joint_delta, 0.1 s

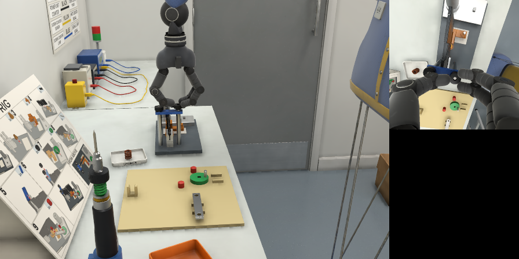R joints 112 33 -119 117 -66 9 -20, 672 -135 139, 0 1 -100, -98 -20 0, 13, tips 0 -19 159, 15 16 160, -15 17 160. Torso joints 688. Camera 622 989 520, 0 -93 -38, -100 0 -1

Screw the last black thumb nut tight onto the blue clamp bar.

R487504518494483499734487t500504498i500493496m500493497 T499
